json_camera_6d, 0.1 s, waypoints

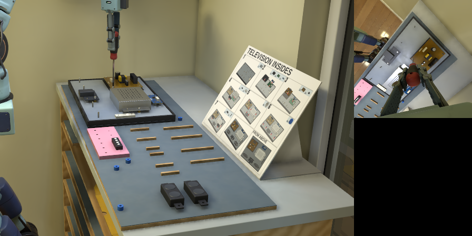R -228 -268 1921, -4 94 35, 24 -33 91, 30. Base. Camera 644, 4 -94 -35
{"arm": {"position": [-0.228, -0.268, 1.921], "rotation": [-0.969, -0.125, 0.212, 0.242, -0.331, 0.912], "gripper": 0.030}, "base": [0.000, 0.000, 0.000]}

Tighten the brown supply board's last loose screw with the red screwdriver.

{"arm": {"position": [-0.228, -0.262, 1.923], "rotation": [-0.967, -0.128, 0.218, 0.249, -0.333, 0.910], "gripper": 0.016}, "base": [0.000, 0.000, 0.000]}
